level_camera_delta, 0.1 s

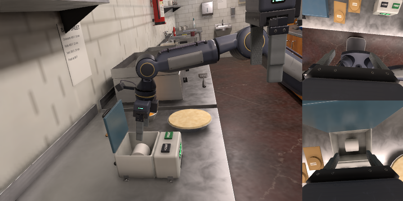R -77 366 692, -20 98 4, 19 0 98, 86. L 190 112 401, 0 100 0, 19 0 98, 110. Camera 507, -5 35 93, 99 13 0

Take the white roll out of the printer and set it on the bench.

R498507500500500500500 L500500500
